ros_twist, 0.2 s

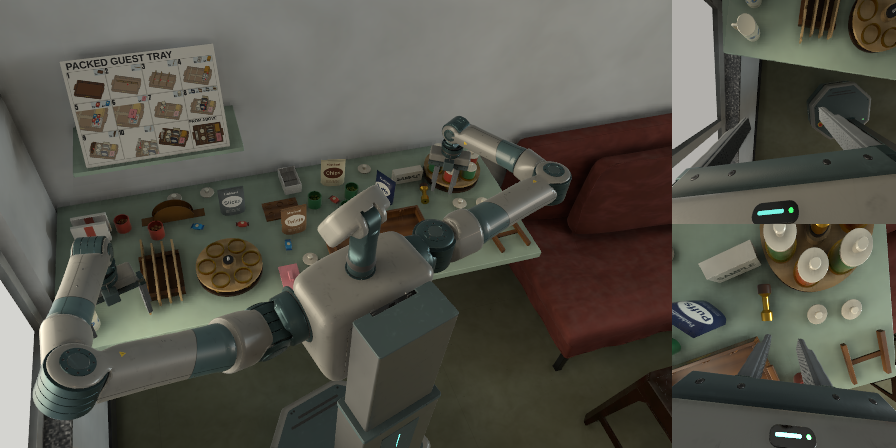R 417 -616 114, 1 0 -100, -71 -70 -1, 48. L 345 493 291, 0 0 -100, 0 -100 0, 128. Base. Camera -576 509 1558, 54 -38 -75, -54 -84 4

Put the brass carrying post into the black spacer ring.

right_twist: {linear: {x: -0.011, y: 0.016, z: -0.077}, angular: {x: -0.04, y: 0.03, z: 0.00}}
right_gripper: {position: 0.048}
left_twist: {linear: {x: 0.000, y: 0.000, z: 0.000}, angular: {x: 0.00, y: 0.00, z: 0.00}}
left_gripper: {position: 0.128}
cmd_vel: {linear: {x: 0.000, y: 0.000}, angular: {z: 0.00}}
